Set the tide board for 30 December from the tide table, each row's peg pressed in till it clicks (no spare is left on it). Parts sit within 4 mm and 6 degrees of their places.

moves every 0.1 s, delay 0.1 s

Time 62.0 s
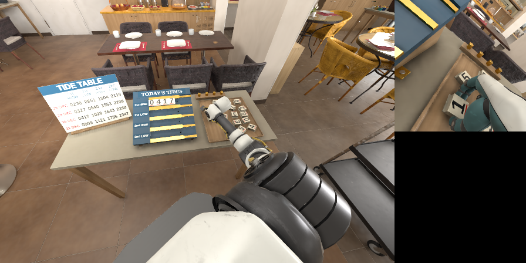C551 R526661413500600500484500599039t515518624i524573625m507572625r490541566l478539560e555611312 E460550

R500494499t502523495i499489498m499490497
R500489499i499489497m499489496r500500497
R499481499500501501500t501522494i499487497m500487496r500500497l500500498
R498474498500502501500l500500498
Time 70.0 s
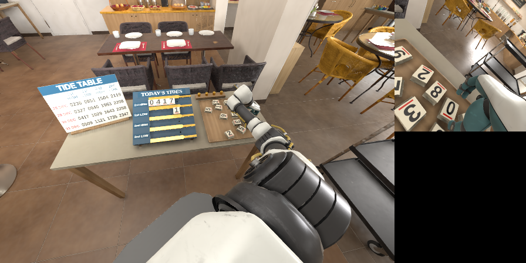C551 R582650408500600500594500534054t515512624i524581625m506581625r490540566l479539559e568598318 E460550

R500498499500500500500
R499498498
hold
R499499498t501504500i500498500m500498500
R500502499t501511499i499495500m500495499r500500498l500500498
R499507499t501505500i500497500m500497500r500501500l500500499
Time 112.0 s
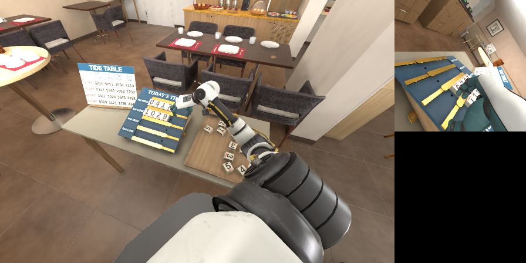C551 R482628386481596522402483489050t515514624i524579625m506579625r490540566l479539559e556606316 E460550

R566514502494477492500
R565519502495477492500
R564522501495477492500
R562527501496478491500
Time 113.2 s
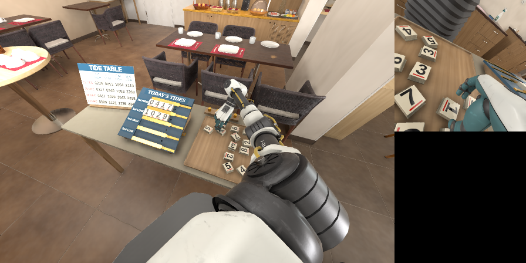C551 R539651385499600500430499429050t515514624i524579625m506579625r490540566l479539559e558593327 E460550

hold
hold
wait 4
R500500496t500504500i500499500m500499500
R501504495t501511499i500495500m500495499r500500498l500500499
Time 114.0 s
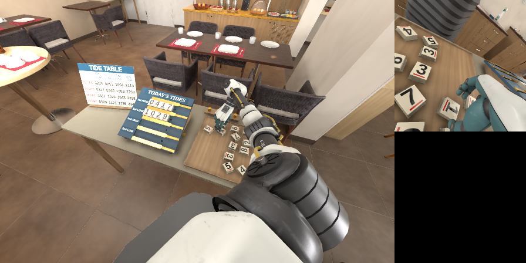C551 R539652385500600500430500429050t515514624i524579625m506579625r490540566l479539559e558593327 E460550

R501508495501499500500t500505500i500498500m500498500r500500499l500499500
R501512496t501512498i499493499m500494499r500500497l500500498
R500514497t499495501i500501500m500501501r500500501l500500501
R499513497l500500501
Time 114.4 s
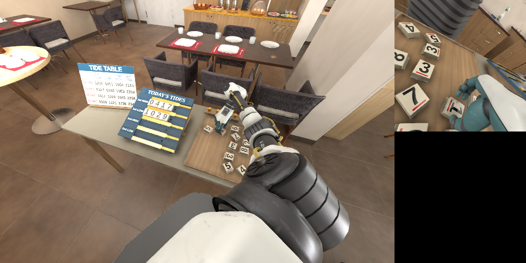C551 R539656384500600500431500428035t516524623i523574625m506575625r490540564l479539558e558595326 E460550

R499509497
R500505498t500496500
hold
hold
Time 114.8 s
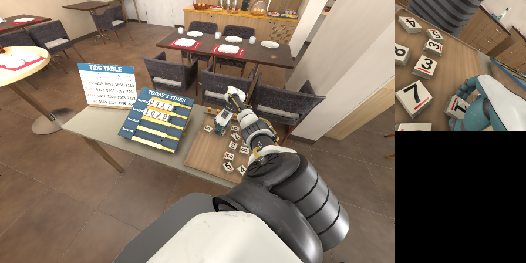C551 R539660384500600500431500428045t515517625i524577625m506577626r490540566l479539560e555596326 E460550

R499498498
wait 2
R501498498t500506500i500495500m500495500
R501498499
R501498499m500494500
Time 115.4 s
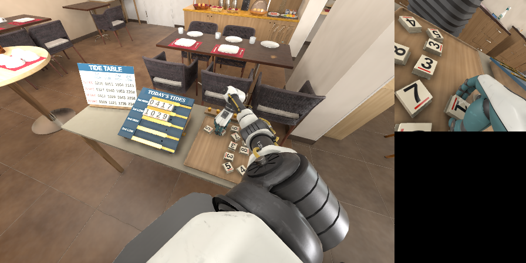C551 R540660384500600500431500428041t515518624i524575625m506575626r490540566l479539560e555596326 E460550

Rt500501500i500496500m500496500
Rt500504499i500499500m500498499
Rt501509498i500497499m500497498r500500497l500500498
Rt501513497i499497499m500496498l501500497
R500497498t501511498i499496499r500500497
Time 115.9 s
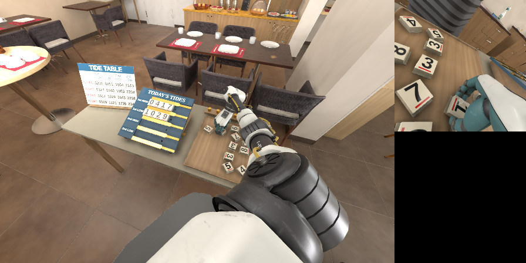C551 R540660384500600500431500428037t515520624i524572625m506572625r490540566l479539559e554596327 E460550

R500494498i499494499m500494498r500500497l501501497
R500488498r500500497
R499480499r500500497l500500498
R498473500501501501500m500494499r500500497l500500498
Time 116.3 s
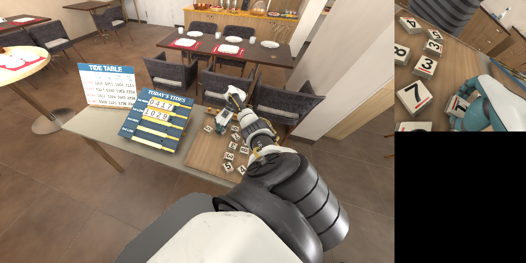C551 R540659384500600500431500428036t515522624i523572625m506572625r490540561l479540555e556595326 E460550

R491467501503504502500
R482465500504508502500t500511498r500501497l500501498
R467464500506513503500
R453465499508518505500
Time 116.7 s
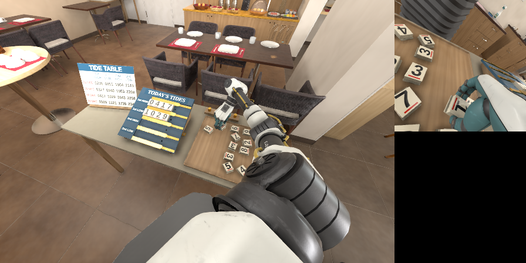C551 R536647385498600504427502432036t515521624i523572625m506572625r491540559l479540553e564592325 E460550

R441466496509521506500r499501499l500501499
R434467494509523506500
R433470493509523506500
R434474495510523506500r500501499l500501499
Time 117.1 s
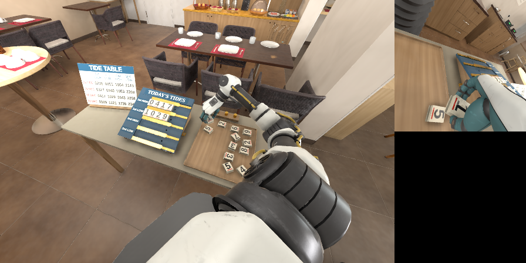C551 R514634385495599516411504455036t515521624i523572625m506572625r490541557l478541552e573589321 E460550

R438480497511521506500
R442484498512520505500
R448490499511519503500
R454496500510518502500
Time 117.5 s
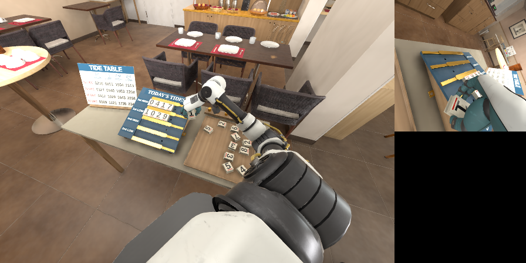C551 R490626384496595532401501483036t515521624i523572625m506572625r490542556l478542551e563602317 E460550

R461499499508515501500
R468500498506512500500
R477500497504508500500
R485500497503505500500
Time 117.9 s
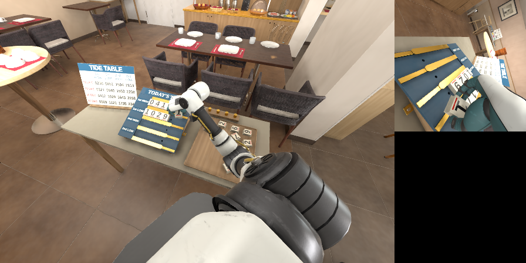C551 R474625385502591542400500505036t515521624i523572625m506572625r490542556l478542551e537617309 E460550

hold
R498499499501501500500
hold
hold
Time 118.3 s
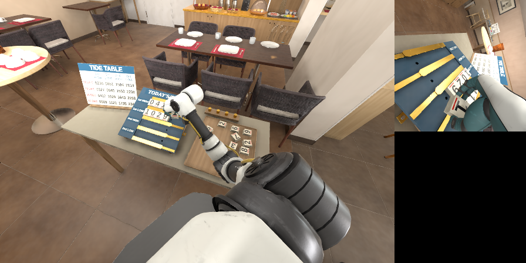C551 R470626384504590544400500509036t515521624i523572625m506572625r490542556l478542551e531620306 E460550

hold
B501504497
B504515486
B507529472
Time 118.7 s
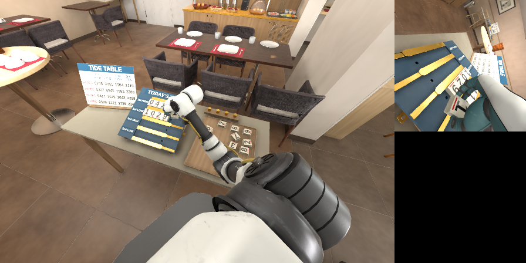C551 R470626384503590544400499509036t515521624i523572625m506572625r490542556l478542551e529620306 E460550

B511542461
B514551453
B515553450
B514551452
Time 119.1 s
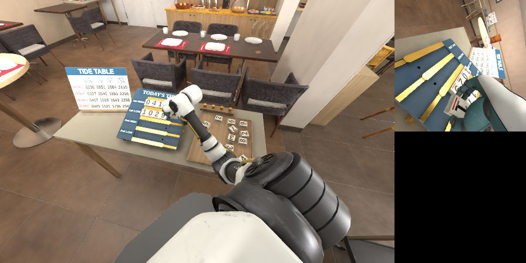C551 R469625384504590544400499509036t515521624i523572625m506572625r490542556l478542551e529620308 E460550

B512543459
B508530470
B504516484
hold
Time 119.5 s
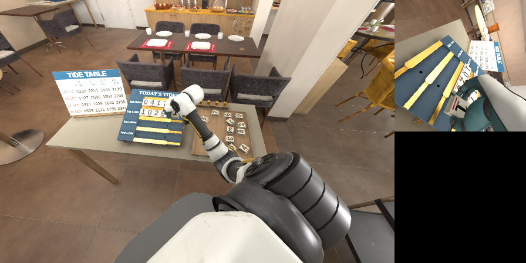C551 R471626385504590544400500509036t515521624i523572625m506572625r490542556l478542551e533620308 E460550

hold
hold
hold
hold
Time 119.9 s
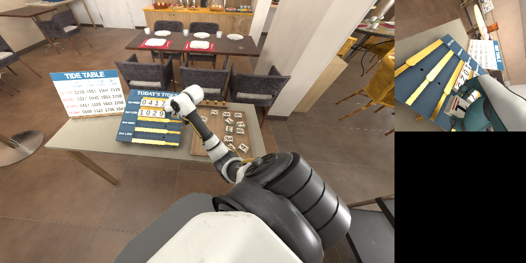C551 R470626384503590544400499509036t515521624i523572625m506572625r490542556l478542551e530620306 E460550

hold
hold
hold
hold
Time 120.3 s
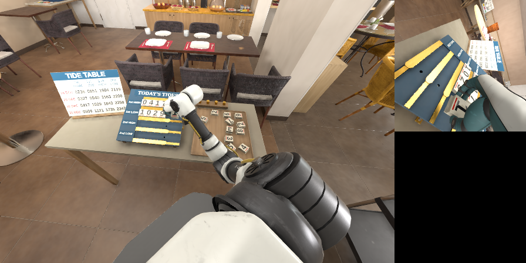C551 R470626384504590544400500509036t515521624i523572625m506572625r490542556l478542551e530620306 E460550

hold
hold
R499502495
R500507492
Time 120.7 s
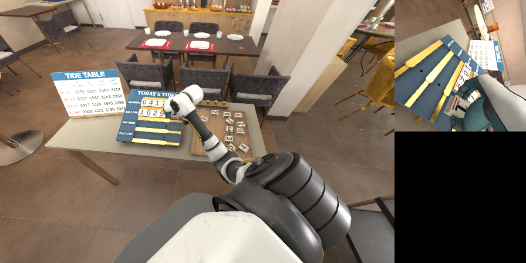C551 R470626384504590544400500509036t515521624i523572625m506572625r490542556l478542551e530620306 E460550

R500515486
R501521482499501500500
R501525482
R500525485
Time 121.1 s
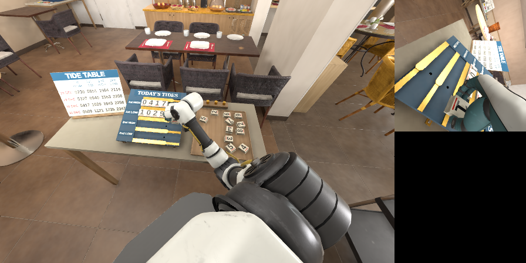C551 R470633379504590543401499510036t515521624i523572625m506572625r490542556l478542551e531623300 E460550

R500522491
R500518497
R500512500
R500507501
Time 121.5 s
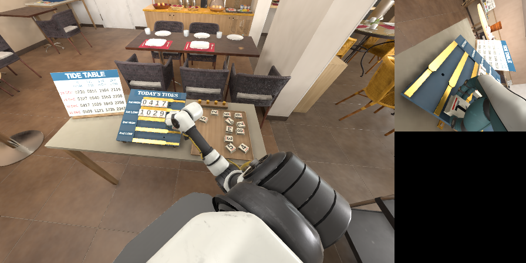C551 R471642377504590543401500510036t515521624i523572625m506572625r490542556l478542551e532626294 E460550

R499503500
R499501498
R498501497498500500500
R498501498496500500500
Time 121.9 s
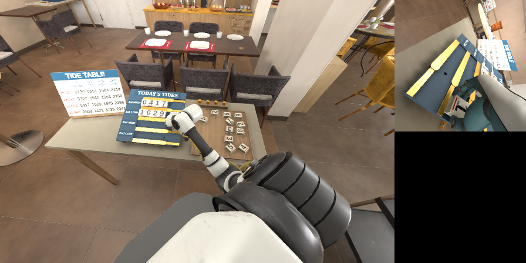C551 R470644377504590543401500510036t515521624i523572625m506572625r490542556l478542551e532626293 E460550

R498501501492500500500
R497501502491500501500
R492501502493500501500
R487500501
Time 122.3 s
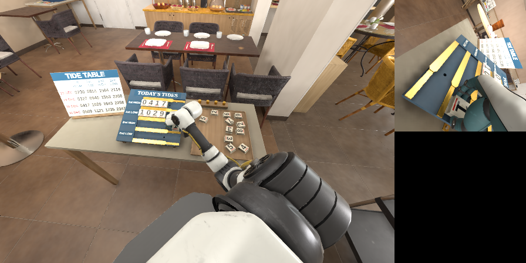C551 R469645377503594534401500510035t514521624i523572625m506572625r490542556l478542551e532624297 E460550

R481500501
R477500502i501496499r500501500
R472499502
R470498501501500500500
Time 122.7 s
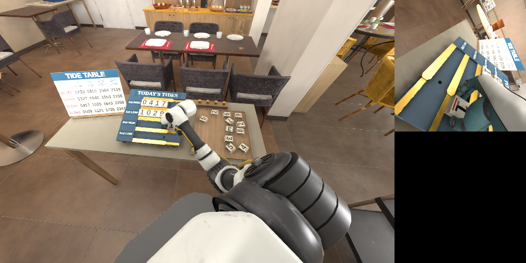C551 R462645378503594533401500510036t514521624i524571625m506572625r490543556l478542551e524624298 E460550

R475498500
R482497500
R491497499
hold
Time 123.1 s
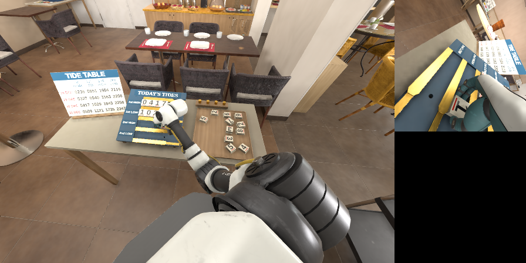C551 R453645379503594533401500511036t514521624i524572625m506572625r490543556l478542551e513622297 E460550

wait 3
Rt501506499i500498500m500497499
R501498498t499500500i500499500m500499500
R501495497t500498500i500502500m500502500
R501490496t500496500i500504500m500504500
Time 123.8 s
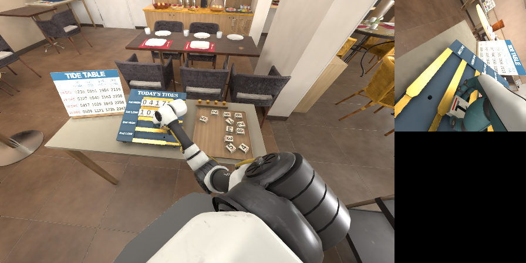C551 R453645379503594533401499511037t515521624i525572625m506572625r490543556l478542551e512622297 E460550

R501482494t500494500i500507500m500507500r500499502l500499501
R504476494500502499500t501495500r500498504l501498505
R512472498499506500500i499503500r500499503l500498503
R523471504497511500500t501499500r500499506l501498505
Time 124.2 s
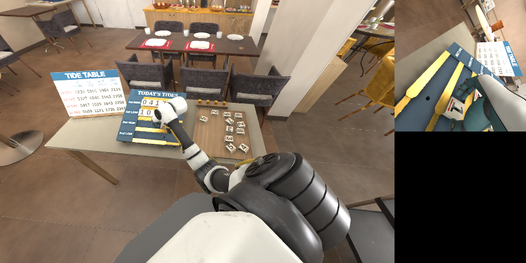C551 R454639377504594533401500511048t514515624i525578625m506578626r490542558l478541552e512622298 E460550

R538475513496517501500l500499504
R550479521495522501500r500499505
R557485526495525502500
R559489528495527502500r500500502l501500502
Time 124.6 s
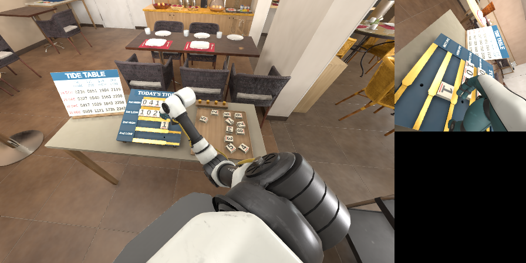C551 R468630382509596527405500533050t515514624i524579625m506580626r490541564l478539558e523620304 E460550

R559494527495527503500
R560498527495528503500r500500501
R561502528496528504500
R560506528496527504500
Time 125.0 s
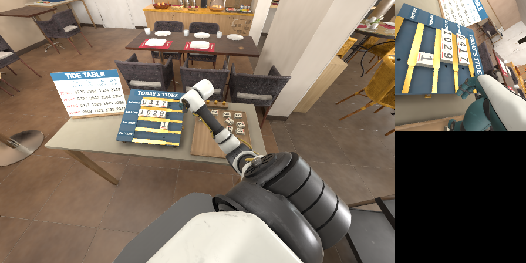C551 R492627393514598515424500565050t515514624i524579625m506580626r490541566l479539560e546614312 E460550

R560511528496527505500
R560514528497527505500
R559518528498527505500
R558521527499526505500
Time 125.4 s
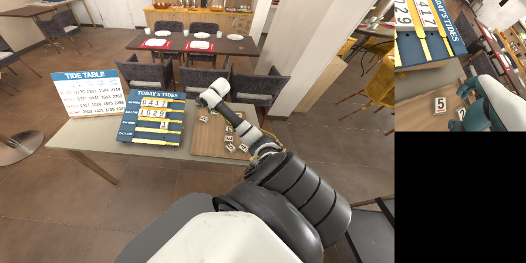C551 R516632404511599505454501589050t515514624i524579625m506580626r490540566l479539560e565603315 E460550

R557525527500526505500
R555526526500525505500
R551527522500522504500
R542525517500518503500
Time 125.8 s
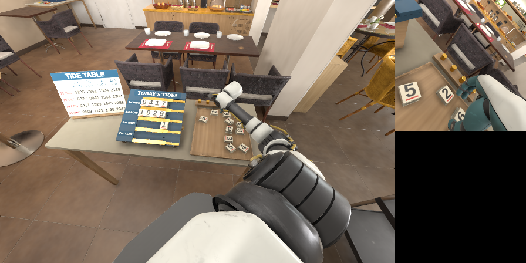C551 R539642416504600500488500599050t515514624i524579625m506580626r490540566l479539560e570598316 E460550

R528519510501513502500
R517513505501508501500
R508506501501504500500
hold
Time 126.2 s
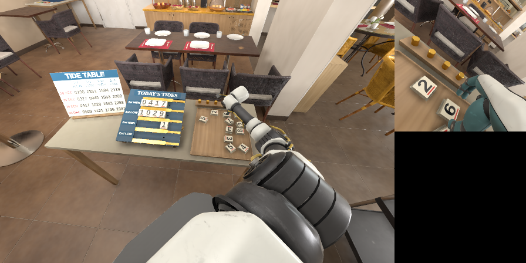C551 R553651421500600500508500600050t515514624i524579625m506580626r490540566l479539560e568599317 E460550

R499498499500500500500
hold
hold
R498501498t500503500i500499500m500498499
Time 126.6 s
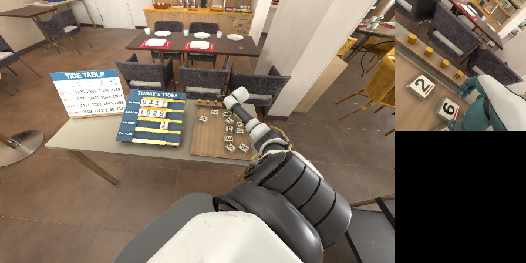C551 R553651421500600500509500600050t515514624i524579625m506580626r490540566l479539560e567599317 E460550

R497504498t500508500i500497500m500496499r500500498l500500498
R496509499t500503500i500499500m500498500r499500500l500500499
R495512499t500506500i500497500m500497500r500500499l500500499
R496514499t500497500i500500501m500501500r500500501l500500501
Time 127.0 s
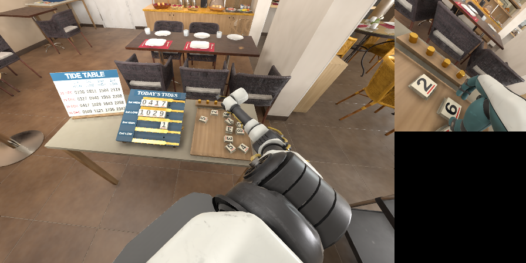C551 R553654421500600500509500600043t515519624i524577625m506577625r490540565l479539559e565601317 E460550

R498512499m500501500
R499509498i500501500
R499506498
R500502499
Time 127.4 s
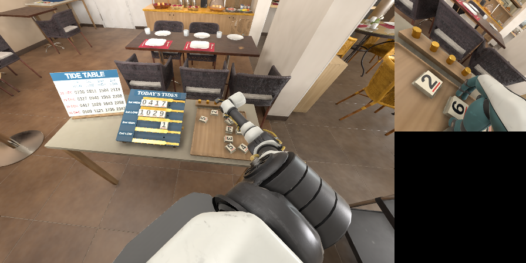C551 R552659421500600500509500600046t515517624i524577626m506577625r490540566l479539559e562603317 E460550

hold
hold
hold
R499498497t500505500i500495500m500495500
hold
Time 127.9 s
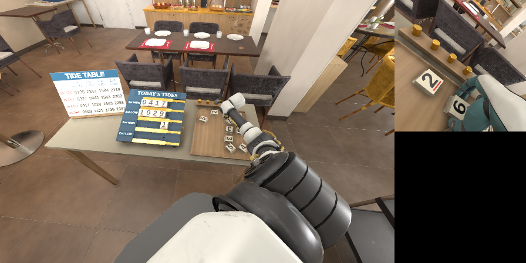C551 R552660421500600500509500600046t515516624i524577625m506577625r490540566l479539559e561603317 E460550

Rt500505500i500495500
Rt500504500i500495500m500495500
Rt500502500i500499500m500499500
Rt500507499i500498499m500498499r500500498l500500499
R500498498t501512498i499496499m500497499r500500497l501500497
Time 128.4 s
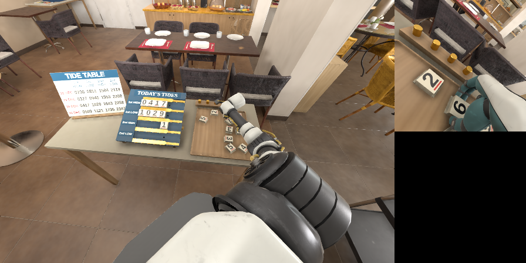C551 R551660421500600500509500600038t515520625i524572626m506572625r490540566l479539559e562603316 E460550

R500497498m500496499
R500493499t501511498i499494499m500494499r500500497
R500488499i500493499r500500497l501500498
R499480499500501500500l500500498
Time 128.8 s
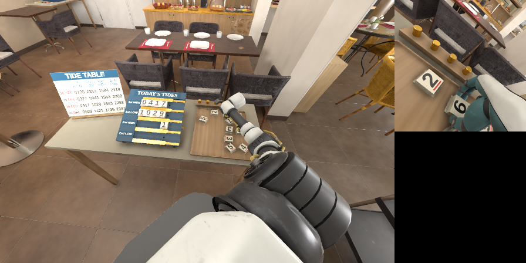C551 R552659421500600500509500600036t515522624i523572625m507572625r490540562l479539557e562603316 E460550

R496473498500502500500r500500497l500500498
R487469495500507502500i499494499l500500498
R475470491500513504500t501511498r500501497l500501498
R459474485501522506500
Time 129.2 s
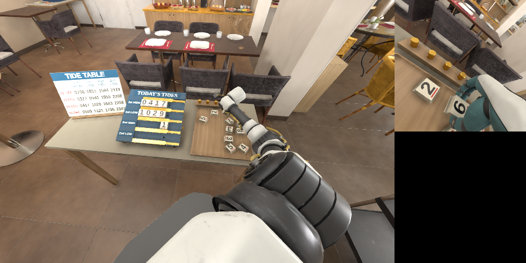C551 R548650420498600500516500599036t515521624i524572625m507572625r490540559l479539554e565601316 E460550

R446479481502529508500
R438481476504535509500r499501498l500501498
R434481472506538509500
R432481467507539508500
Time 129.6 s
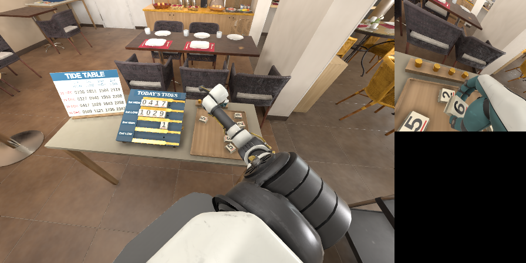C551 R527641412489599507554500584036t515521624i524572625m507572625r490541557l478541552e554609315 E460550

R433482464508538507500
R434483460508537506500r500502499l500501500
R436485457508535505500
R436489454508534504500
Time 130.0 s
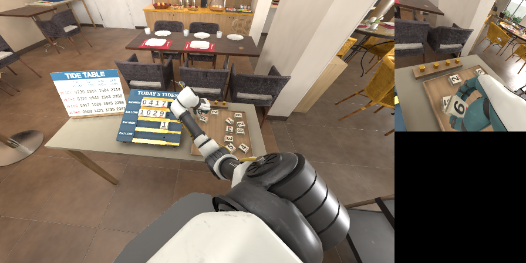C551 R501635399487596525589500545036t515521624i524572625m507572625r490542556l478542551e522617309 E460550

R438494453508533503500
R443499455508529501500
R451502461507524500500
R465504472505516500500
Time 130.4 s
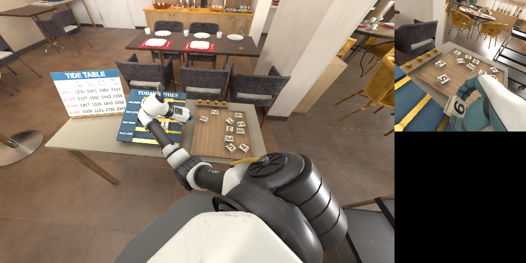C551 R478633382499592540600500504036t515521624i524572625m507572625r490543556l478542551e495615298 E460550

R478503482504510500500
R490502490502505500500
hold
hold
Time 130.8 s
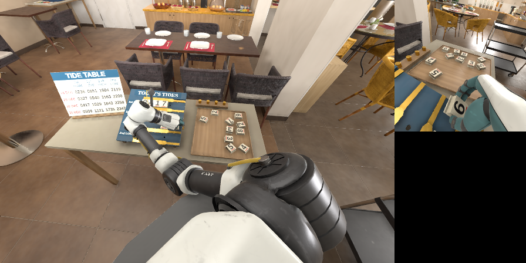C551 R471635376505590544600500490036t515521624i524572625m507572625r490543556l478542551e486612294 E460550

hold
hold
R505495504498498500500
R511491510495495500500
R524490519490490500500
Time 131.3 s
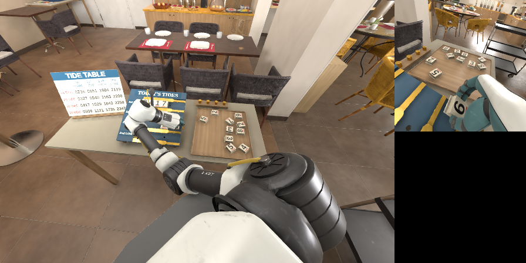C551 R472634377504591542600500492036t515521624i524572625m507572625r490543556l478542551e486612294 E460550

R535492525486484499500
R546501525481478497500
R552512518478473495500
R554525502477472493500
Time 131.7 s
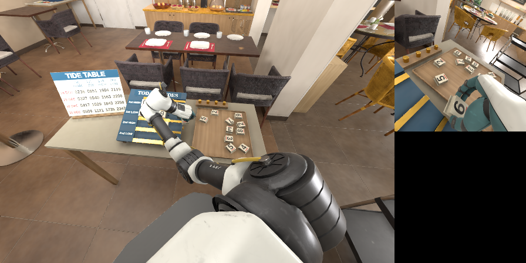C551 R486634386498598521599498517036t515521624i524572625m507572625r490543556l478542551e496613303 E460550

R550532487478472492500
R542533474482475492500
R533527470486480492500
R522519474490486493500
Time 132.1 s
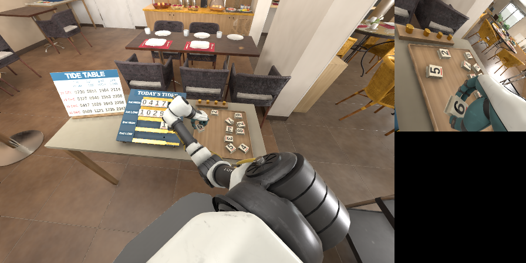C551 R506647379506600493586499552036t515521624i524572625m507572625r490543556l478542551e515620302 E460550

R513512482494492495500
R506505491497496498500
R502501496
hold
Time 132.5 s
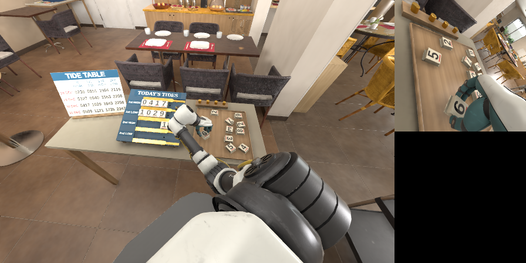C551 R511652373512598486579499561036t515521624i524572625m507572625r490543556l478542551e522624296 E460550

hold
R499501499
R499505499
R500509500
R500512500501500499500
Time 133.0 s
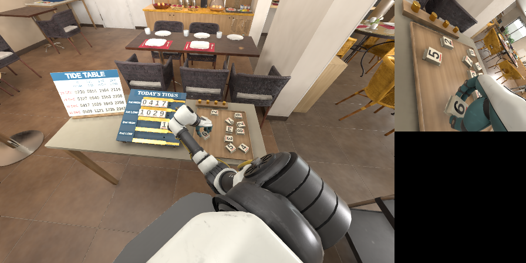C551 R511653373512598486579499561036t515521624i524572625m507572625r490543556l478542551e522625296 E460550

R500511500
R500509499
R500505499
R500503499
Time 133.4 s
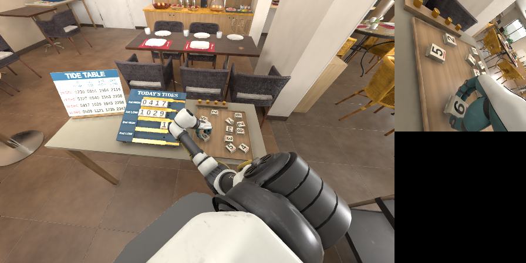C551 R511658373513598487579498561036t515521624i524572625m507572625r490543556l478542551e522625294 E460550

hold
Rm499494498
hold
hold
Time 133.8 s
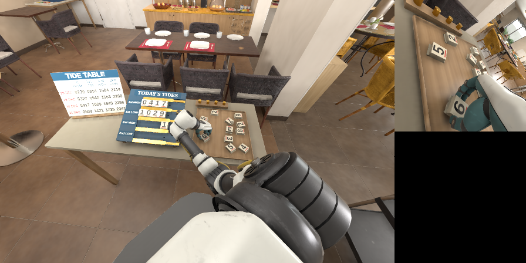C551 R511659373513598487579498561036t515521624i524572625m507572625r490543556l478542551e522625294 E460550

Rt500506499i500497500m500497499
R500498500t499500500i501500500m501500500
Rt500498500i500502500m501502500
R500497499t500496500i500504500m500504500
